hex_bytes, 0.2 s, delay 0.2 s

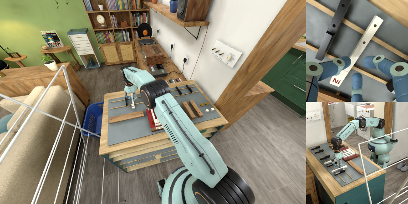R -170 625 591, 1 100 0, 97 -1 26, 23, tips 0 -20 147, 17 10 147, -17 10 146. Base. Head -14 49. Camera 687, 0 75 66, 100 0 0

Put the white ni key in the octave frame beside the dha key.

8007FC8B2800800800CE98007E680081B80D7FF7E2808800800800800800800
